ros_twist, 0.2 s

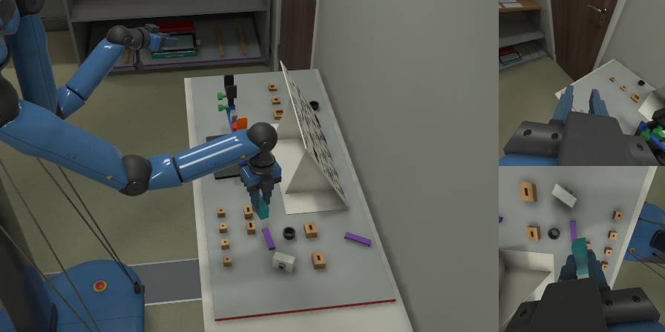R 636 -126 182, 0 0 -100, -96 -29 0, 23. L 424 533 283, 65 61 -45, 68 -73 0, 30. Base. Camera 467 -1186 1348, 9 71 -70, 99 -13 0

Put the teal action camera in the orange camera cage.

right_twist: {linear: {x: 0.044, y: 0.221, z: 0.164}, angular: {x: -0.02, y: 0.00, z: -0.44}}
right_gripper: {position: 0.012}
left_twist: {linear: {x: 0.000, y: 0.000, z: 0.000}, angular: {x: 0.00, y: 0.00, z: 0.00}}
left_gripper: {position: 0.030}
cmd_vel: {linear: {x: 0.000, y: 0.000}, angular: {z: 0.00}}
